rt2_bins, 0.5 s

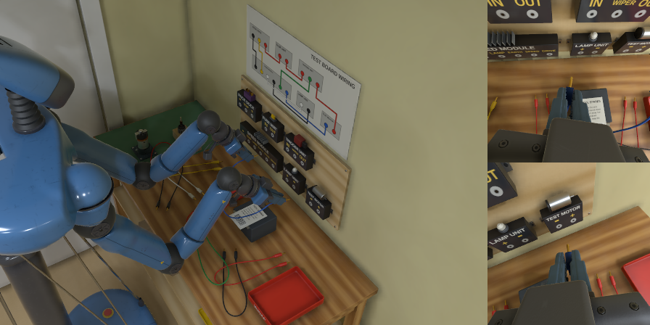R 655 -260 223, 74 -19 -64, -25 -97 -1, 10. L 656 -68 265, 57 -14 -81, -25 -97 -1, 10. Base. Camera -66 -1149 1437, 40 61 -68, 84 -54 0

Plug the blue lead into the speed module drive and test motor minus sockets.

0 128 128 128 128 128 128 255 128 128 128 128 128 128 255 128 131 128
